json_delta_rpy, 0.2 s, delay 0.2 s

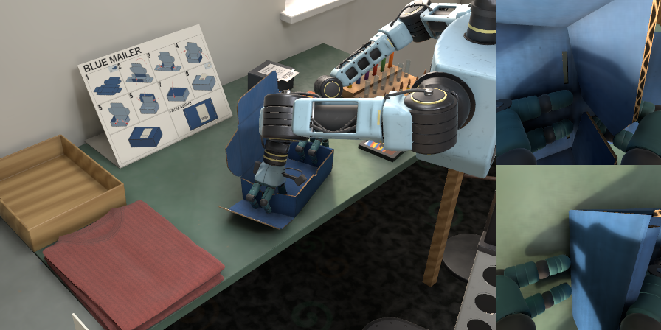R 441 -112 803, -1 44 -90, -2 90 44, 15, tips 19 -15 107, 19 16 107, -19 16 106, -19 -15 107. L 453 126 796, 0 37 -93, -1 93 37, 15, tips 19 19 109, 19 -13 105, -19 -13 105, -19 19 109. Base. Camera -128 1197 1807, 41 -70 -58, -86 -51 0

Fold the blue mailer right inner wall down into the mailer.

{"right": {"position": {"x": -0.1, "y": 0.3, "z": -1.9}, "rotation": {"roll": -0.4, "pitch": 0.1, "yaw": 0.0}, "grip": 0.00}, "left": {"position": {"x": -0.4, "y": 0.3, "z": 0.2}, "grip": 0.31, "thumb": {"thumb_x": 0.0, "thumb_y": -2.6, "thumb_z": -0.2}, "index": {"index_x": 0.0, "index_y": -2.8, "index_z": 1.7}, "middle": {"middle_x": 0.0, "middle_y": -1.4, "middle_z": 1.5}, "ring": {"ring_x": 0.0, "ring_y": -2.4, "ring_z": -0.3}}}
